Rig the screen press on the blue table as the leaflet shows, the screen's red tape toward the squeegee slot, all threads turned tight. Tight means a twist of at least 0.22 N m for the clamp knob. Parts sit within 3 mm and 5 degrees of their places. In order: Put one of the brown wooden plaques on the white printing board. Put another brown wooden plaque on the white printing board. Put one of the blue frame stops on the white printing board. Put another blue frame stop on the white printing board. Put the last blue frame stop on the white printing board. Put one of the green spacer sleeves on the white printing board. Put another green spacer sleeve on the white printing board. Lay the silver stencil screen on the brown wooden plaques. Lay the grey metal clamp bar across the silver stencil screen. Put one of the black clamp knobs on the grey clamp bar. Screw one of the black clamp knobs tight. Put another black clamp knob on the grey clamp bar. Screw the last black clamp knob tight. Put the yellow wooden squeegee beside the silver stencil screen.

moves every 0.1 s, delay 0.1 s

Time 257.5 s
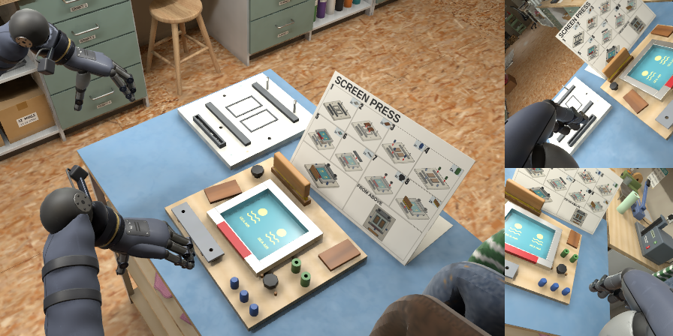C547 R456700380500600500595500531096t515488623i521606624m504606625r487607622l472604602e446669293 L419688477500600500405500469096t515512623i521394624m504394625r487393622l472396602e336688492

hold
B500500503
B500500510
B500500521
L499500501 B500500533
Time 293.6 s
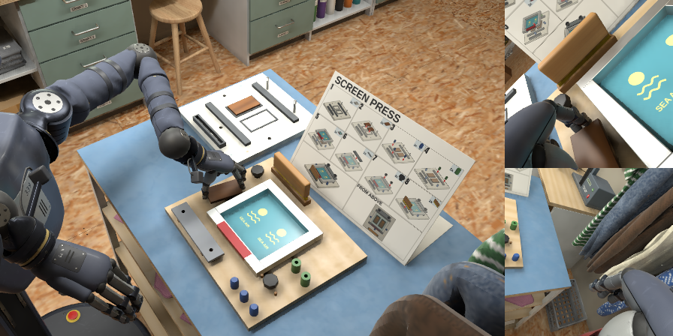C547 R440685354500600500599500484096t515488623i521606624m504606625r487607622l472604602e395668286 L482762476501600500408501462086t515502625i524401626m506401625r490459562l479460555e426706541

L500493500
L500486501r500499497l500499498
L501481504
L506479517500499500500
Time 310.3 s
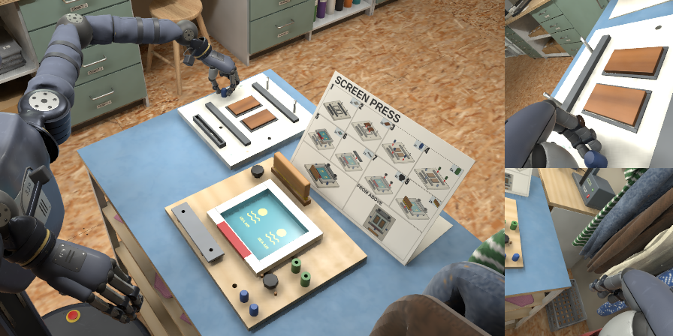C547 R440685354500600500599500484096t515488623i521606624m504606625r487607622l472604602e395668286 L480758577501600499400501504017t515471624i524439626m506439626r490457556l478459551e384691553

L502482481t500511500i500487500m500487500r500500503l500500503
L505488463t500509500r500501504l500501503
L506492451r500502507l501502506
L507495446r500501504
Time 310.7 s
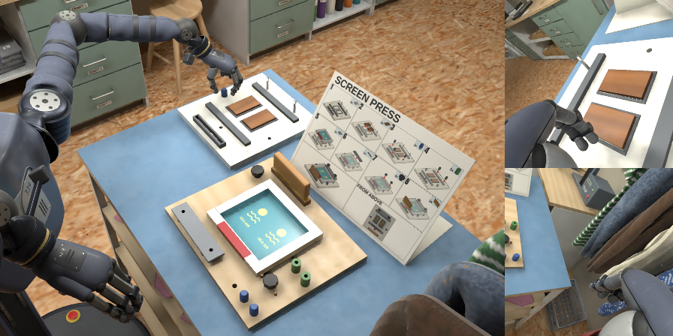C547 R440685354500600500599500484096t515488623i521606624m504606625r487607622l472604602e395668286 L481752566501600499400501503038t515480624i524427626m506427626r490458559l478459554e381689553

L507497445r500500503l500500503e500498500
L507497446r500500502l500500502e504500500
L508497446r500500502l500500502e508502501
L507499445
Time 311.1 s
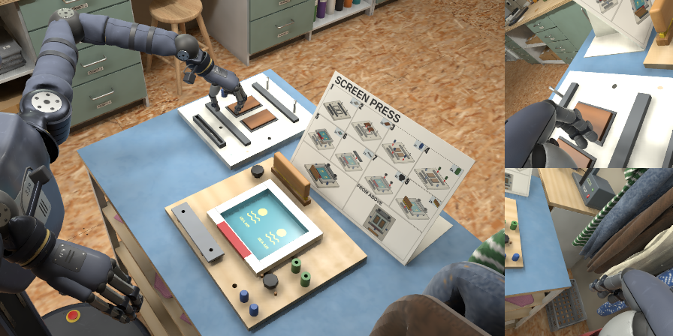C547 R440685354500600500599500484096t515488623i521606624m504606625r487607622l472604602e395668286 L483750542501600500400501504041t515481624i524425626m506425626r490459564l478460558e380687553

L508497445500500500500r500501501
L507499445r500501501
L508499445
L507500445
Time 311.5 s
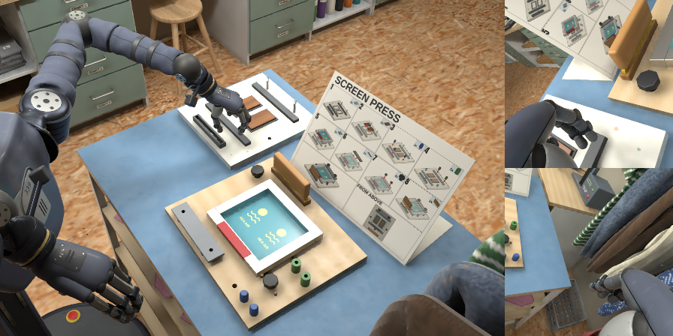C547 R440685354500600500599500484096t515488623i521606624m504606625r487607622l472604602e395668286 L486749518501600500400501504041t515481624i524425626m506425626r490460565l478461559e387689553

L507499445r500500501
L507499445
L507500446
L508500446
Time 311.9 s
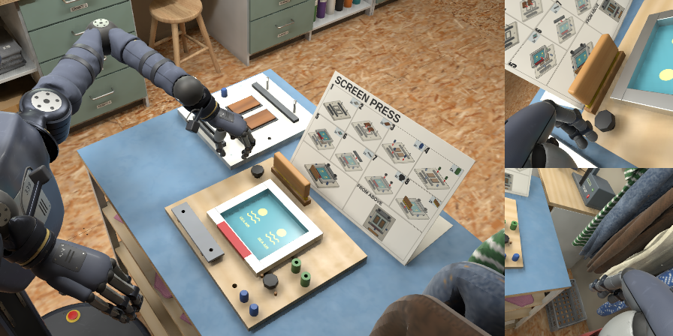C547 R440685354500600500599500484096t515488623i521606624m504606625r487607622l472604602e395668286 L489749491501600500400501503041t515481624i524425626m506425626r490460566l478461559e407696550

L508499445
L507500445e550514478
L507500445
L507500445
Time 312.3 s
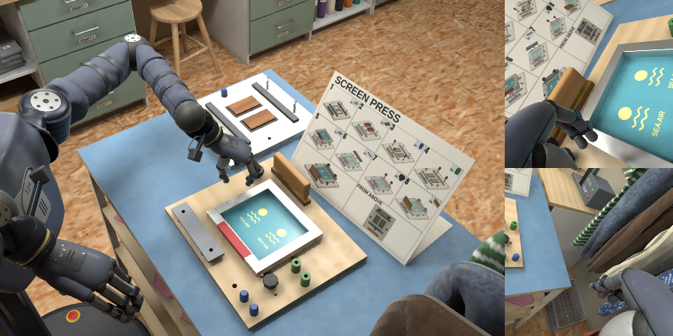C547 R440685354500600500599500484096t515488623i521606624m504606625r487607622l472604602e395668286 L492749471501600500400501503041t515481624i524425626m506425626r490460566l478461559e423701544

L507500445500500501500
L507500446
L507501446e541507457
L507501445e538505454
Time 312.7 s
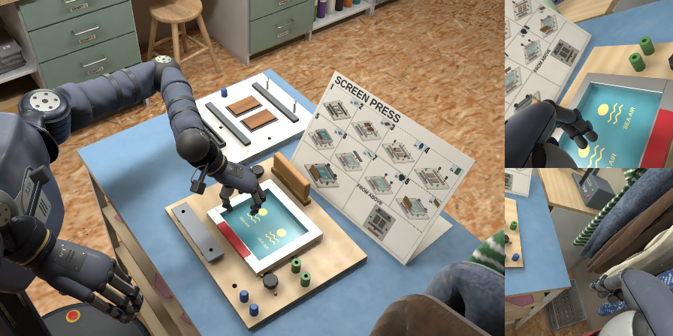C547 R440685354500600500599500484096t515488623i521606624m504606625r487607622l472604602e395668286 L495749447500600500400500503041t515481624i524425626m506425626r490460566l478461559e444707528

L507501445e534505451
L507502446e529505450
L507501446e525504448
L507501446e521502448
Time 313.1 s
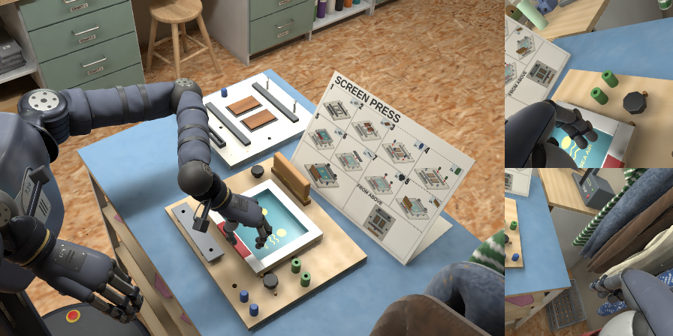C547 R440685354500600500599500484096t515488623i521606624m504606625r487607622l472604602e395668286 L498750420500600500400500503041t515481624i524425626m506425626r490460566l478461559e461710501

L507502446
L507503447
L505503453
L504503461
